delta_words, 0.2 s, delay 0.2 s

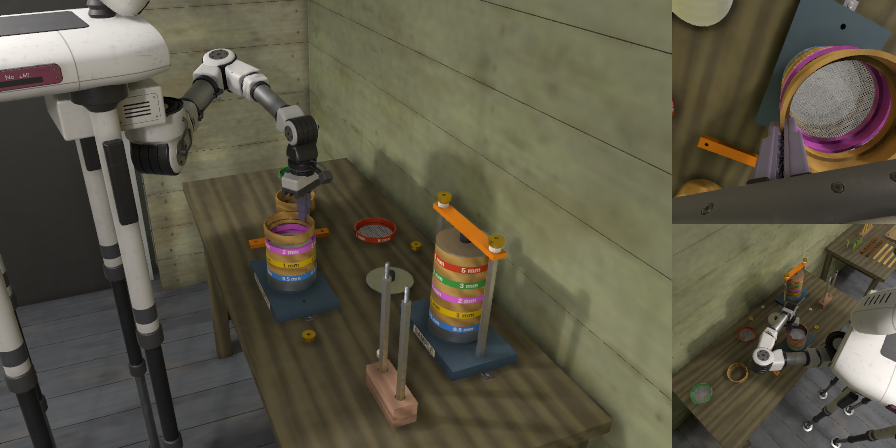R -82 726 1351, 0 100 0, -55 0 -84, 3. Base. Camera 1673, 0 49 87, 100 0 0

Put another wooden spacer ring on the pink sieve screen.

R right 2 down 12 near 1 close 3 B500500500
